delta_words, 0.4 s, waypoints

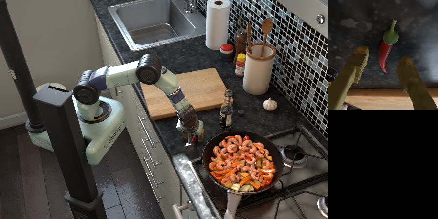R 64 1050 997, 14 91 40, -94 0 33, 40. Camera 1081, -3 67 74, 100 5 0

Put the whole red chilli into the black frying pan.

R left 1 down 4 close 3
